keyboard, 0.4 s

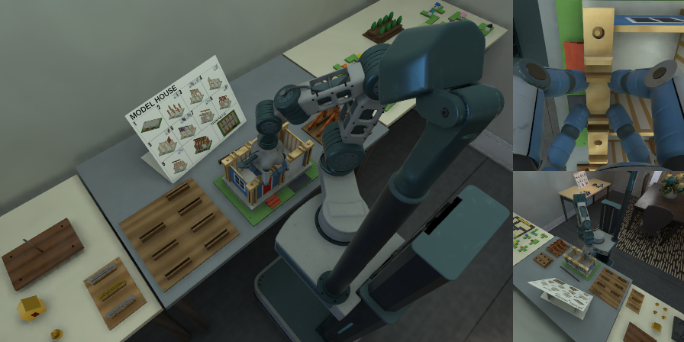R 32 869 587, 1 100 1, 8 -1 100, 32, tips 0 -26 156, 25 0 157, 0 25 156, -26 0 157. Base. Camera 1819, 0 82 57, 100 0 0

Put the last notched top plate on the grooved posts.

> r1 z10 thumb 0 -25 9 index 35 -1 15 middle 2 34 15 ring -33 -1 15
